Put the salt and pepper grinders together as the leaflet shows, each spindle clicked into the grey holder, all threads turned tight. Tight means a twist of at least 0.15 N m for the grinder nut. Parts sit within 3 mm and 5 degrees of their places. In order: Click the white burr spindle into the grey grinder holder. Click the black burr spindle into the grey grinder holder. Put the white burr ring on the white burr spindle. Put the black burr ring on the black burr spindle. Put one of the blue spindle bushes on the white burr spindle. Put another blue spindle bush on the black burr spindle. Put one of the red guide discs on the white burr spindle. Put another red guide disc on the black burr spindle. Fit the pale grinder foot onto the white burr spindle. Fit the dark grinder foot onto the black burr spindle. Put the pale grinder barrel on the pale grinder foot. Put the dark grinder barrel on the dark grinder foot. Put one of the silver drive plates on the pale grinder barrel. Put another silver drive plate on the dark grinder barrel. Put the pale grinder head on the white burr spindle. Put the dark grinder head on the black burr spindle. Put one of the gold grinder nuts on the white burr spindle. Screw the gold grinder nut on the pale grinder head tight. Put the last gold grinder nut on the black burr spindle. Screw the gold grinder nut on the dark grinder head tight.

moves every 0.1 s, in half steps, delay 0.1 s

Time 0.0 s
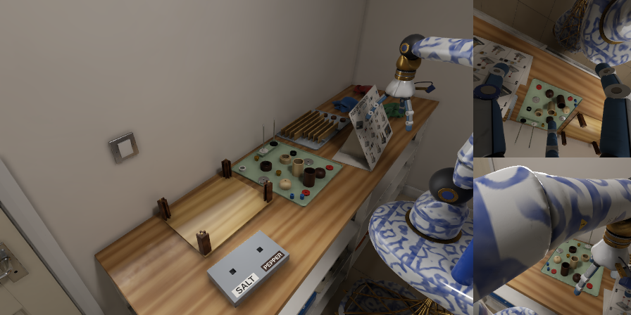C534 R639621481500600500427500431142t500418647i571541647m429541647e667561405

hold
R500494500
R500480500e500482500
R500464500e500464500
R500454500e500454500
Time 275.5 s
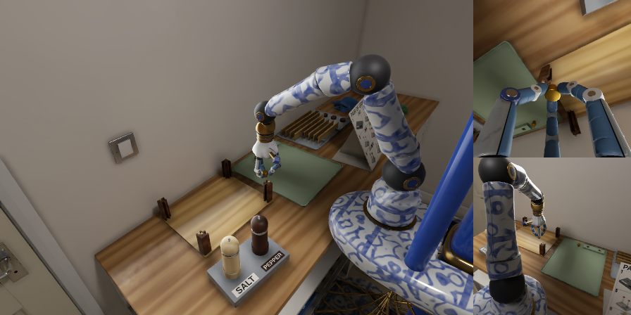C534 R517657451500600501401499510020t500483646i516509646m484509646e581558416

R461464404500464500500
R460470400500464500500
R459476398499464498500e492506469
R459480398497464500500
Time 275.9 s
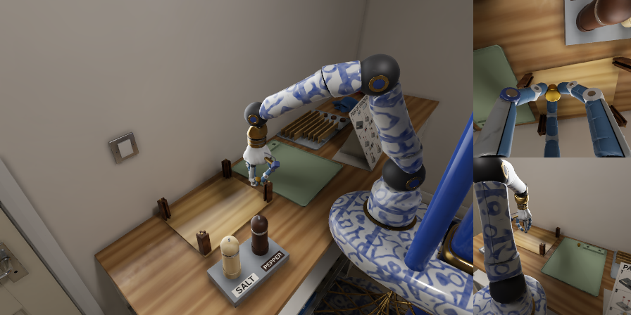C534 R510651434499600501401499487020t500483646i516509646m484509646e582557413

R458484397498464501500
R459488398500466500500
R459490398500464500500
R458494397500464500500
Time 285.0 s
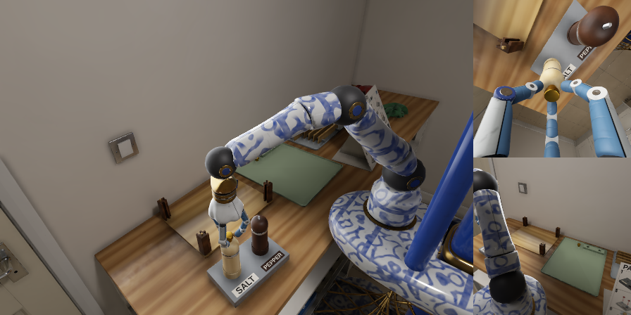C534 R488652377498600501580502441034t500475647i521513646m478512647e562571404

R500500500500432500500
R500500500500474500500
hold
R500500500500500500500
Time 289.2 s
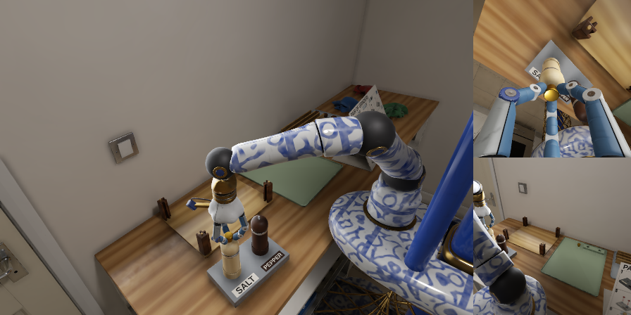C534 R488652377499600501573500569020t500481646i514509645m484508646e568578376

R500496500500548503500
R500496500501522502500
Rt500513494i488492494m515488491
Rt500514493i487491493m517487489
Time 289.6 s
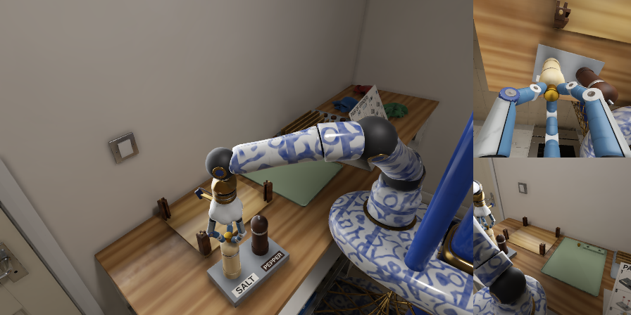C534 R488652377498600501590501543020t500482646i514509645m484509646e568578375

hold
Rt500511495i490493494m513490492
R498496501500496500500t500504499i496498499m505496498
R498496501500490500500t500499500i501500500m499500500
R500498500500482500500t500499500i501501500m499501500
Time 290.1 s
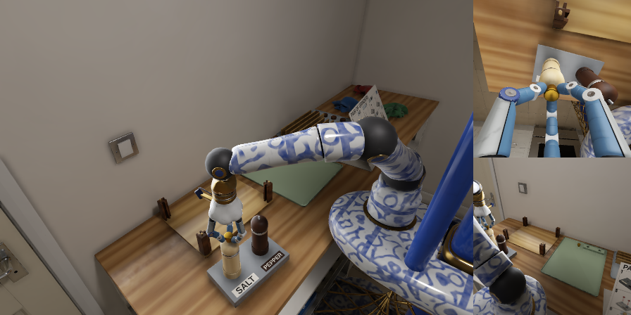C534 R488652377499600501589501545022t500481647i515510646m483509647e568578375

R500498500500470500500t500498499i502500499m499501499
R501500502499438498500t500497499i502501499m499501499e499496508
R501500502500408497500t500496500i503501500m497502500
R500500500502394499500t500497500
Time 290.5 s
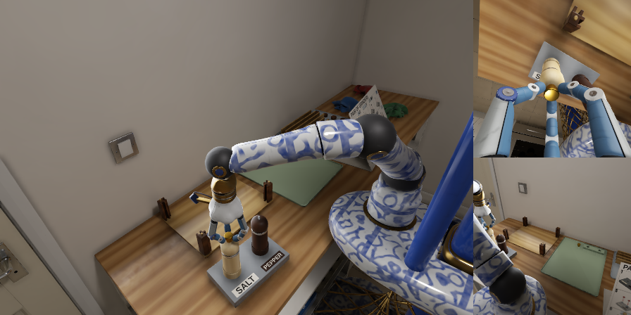C534 R488652377499600500570501571026t500478646i517511645m481510646e568577376

R500500500502390499500t500498501i503501501
R502500499502388499500i503501501
R501500502500388497500m499501500
R501498502500390497500
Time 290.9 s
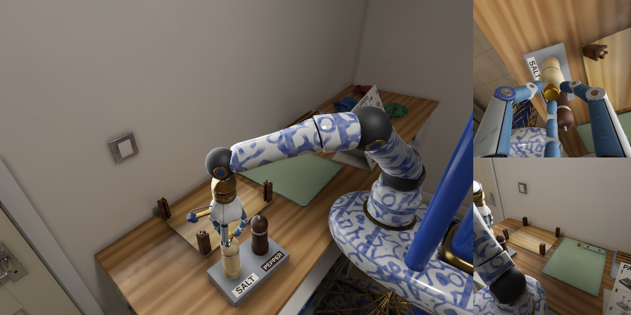C534 R488652377498600501499499600032t500476647i520512646m479512647e568575381

R500498500502390499500i501500500
R500500500502390499500t500499500i501500500e498492517
R500500500500390497500
R501500502500390497500
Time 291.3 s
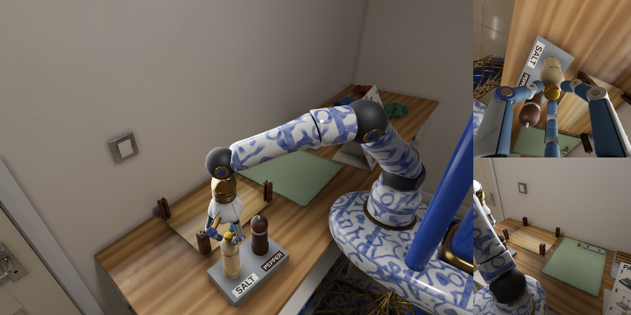C534 R488652377499600501428498569034t500475647i521512646m478512647e567573385

R500500500499388498500
R502498499500388500500
R500498500502390499500
R501500502502390499500e496498515
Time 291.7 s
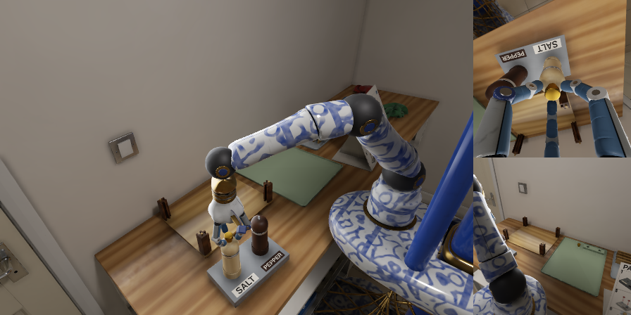C534 R488652377498600501400498496034t500475647i521512646m478512647e566572390

R500500500500390497500
R500500500500390497500
R500500500502390499500
R500500500500390500500
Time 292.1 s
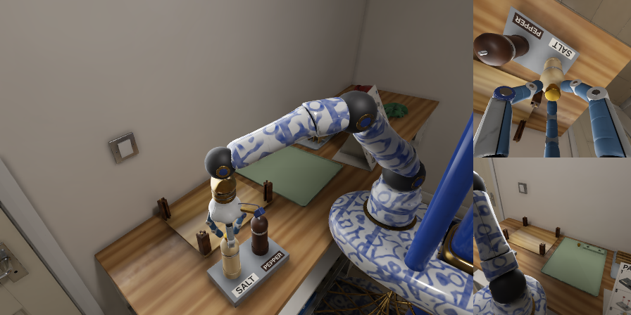C534 R488652377499600501433500426034t500475647i521512646m478512647e565571394

R500498500500390500500
R501498502502390499500
R501500502502390499500e495500514
R500500500502388499500
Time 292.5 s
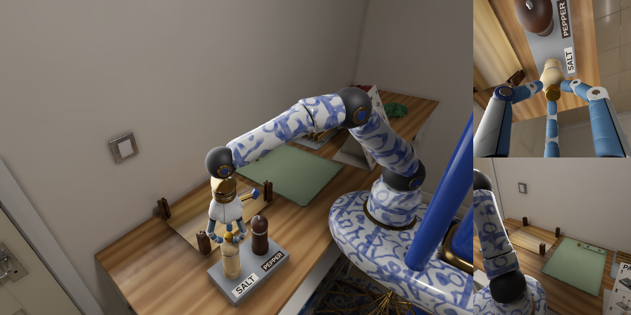C534 R488652377498600501516501401034t500475647i521512646m478512647e564571400

R500500497500388500500
R500500500500390500500
R501500502502390499500
R500500500502390499500
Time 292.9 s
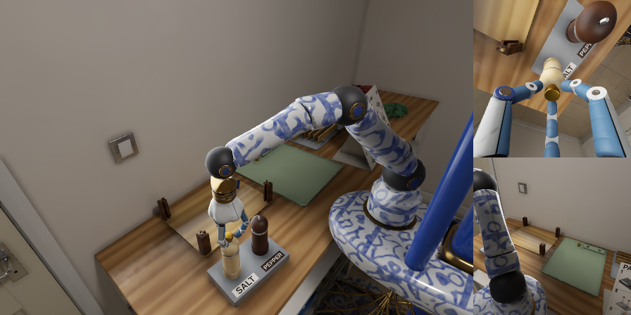C534 R488652377498600501576502435034t500475647i521512646m478512647e563571403

R500498500502398499500
R500498500500434500500
R500498500500474500500
hold
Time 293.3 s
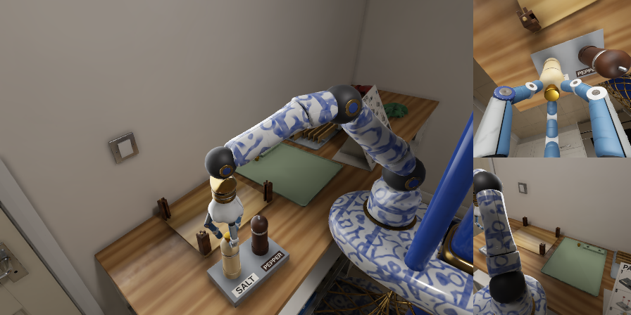C534 R487652377498600501599502490034t500475647i521512646m478512647e561572407

hold
R501500502500504500500t500503500i498499500m503499500
R501500502500508500500t500505500i496498500m505498500
R500500500500510500500t500505500
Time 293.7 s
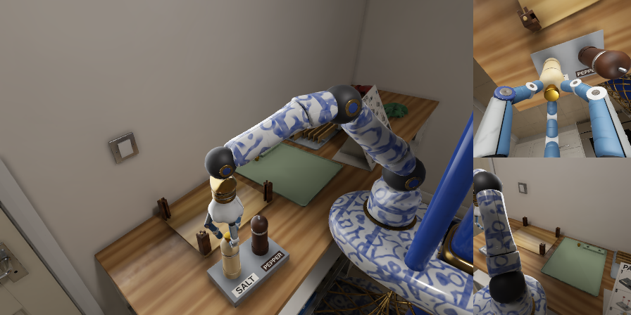C534 R488652377499600501599502487031t500477647i520511646m480512647e561572407

R500500500500514500500t500505500i496498500m505497500
R500500500500518500500t500504500i496498500m504497500
R500498500498528501500t500503498i496497498m505496497
R500500500498562501500t500507497i492495496m509494495e507496482
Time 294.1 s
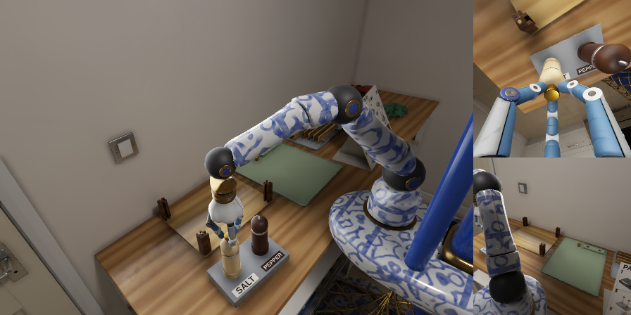C534 R487652377498600501596502473023t500481647i517509647m483511647e562572406

R501500502500594500500t500509496i489494494m512492493
R500498500500612500500t500510495i488494493m513491492
R501498502498616501500t500511494i486493492m514490491
R501498502498616501500t500512494i484492491m516488490
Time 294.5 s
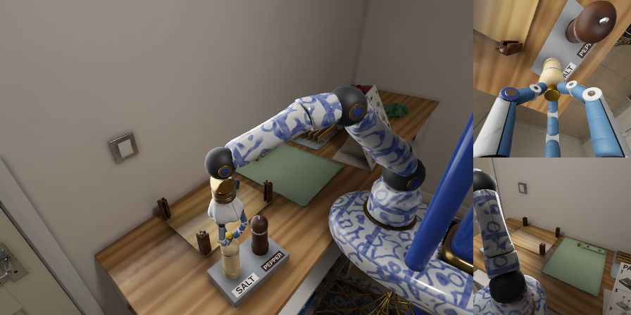C534 R488652377498600501553501415020t500482646i515509645m485511646e563571402

R501498502500616500500t500512494i484491491
R500498500500616500500
R501498502498616501500
R500498503498616501500
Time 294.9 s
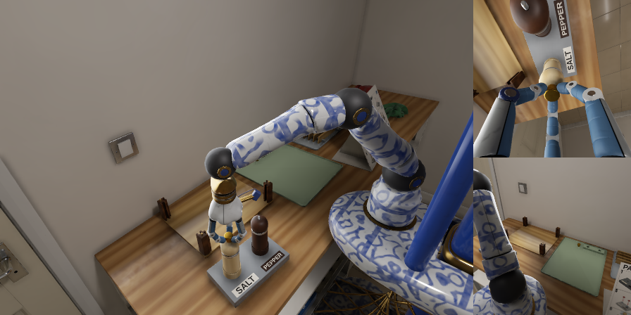C534 R488652377499600501473500404020t500482645i515509645m485510646e564571398

R500498503500616500500e507502472
R500498503500616500500
R501498502500616503500
R500498503500616503500
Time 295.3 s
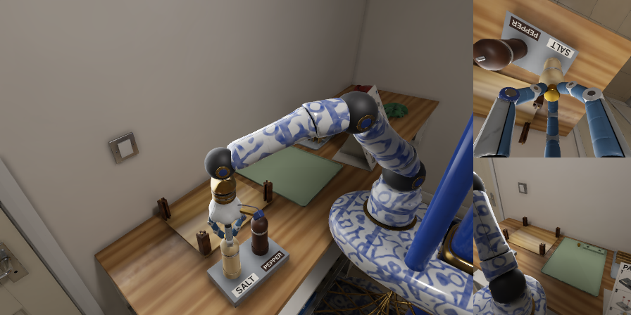C534 R488652377499600501415499447020t500482645i516508645m485510646e565571393

R500498503498616501500
R500498503498616501500i483492491m515487490
R501496502500616500500
R501496502500616500500e507508472
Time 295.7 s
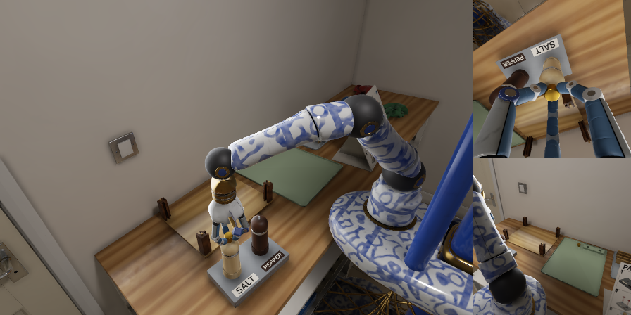C534 R487652377499600500404499527020t500482645i516508645m485510646e566572389

R501498502500616503500
R501496502500616503500
R501496502500616503500
R501496502498616501500
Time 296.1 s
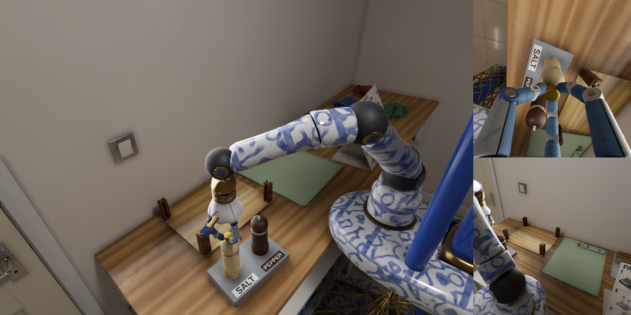C534 R487652377499600501466499594020t500482646i515508645m485509646e567574383

R501496502498616501500
R501496502498616501500
R501496502501616502500e505514469
R501496502501616502500
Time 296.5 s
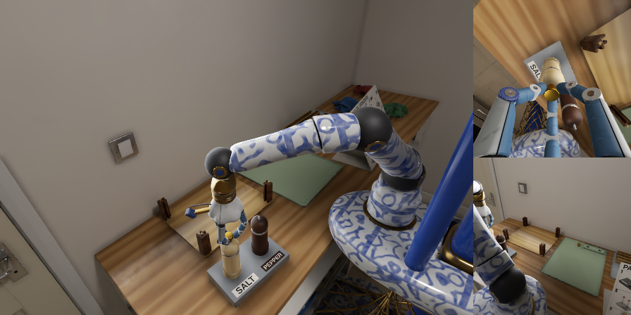C534 R488652377499600500537500593020t500481646i515508645m484509646e568575380

R500496500500610503500
R500496500498582501500
R500496500500550500500
R498496501500522500500t500511495i487494493m513489492
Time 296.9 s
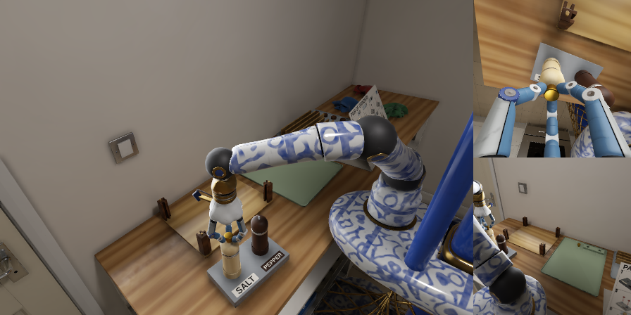C534 R488652377499600501589501546020t500482646i515509645m484509646e568578375

Rt500510496i489495494m511490493
Rt500511495i488494493m513489492
Rt500513494i486492492m516488490
Rt500510496i489493494m513491493
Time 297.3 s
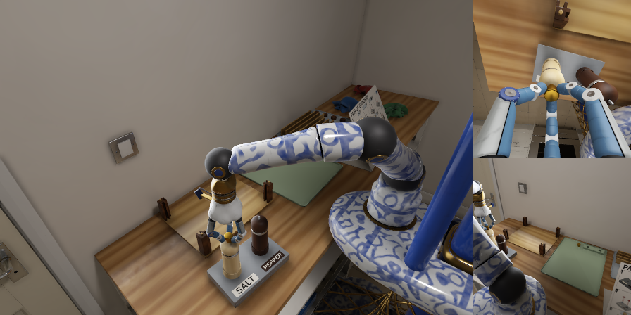C534 R488652377499600501590501543020t500482646i514509645m483509646e568578374

R500496500500496500500t500503499i496498498m505497498
R500496500500490500500t500499500i501500500m499500500
R501496502500482500500t500498500i501501500m499501500
R501498502500470500500t500498500i502500500m499501500
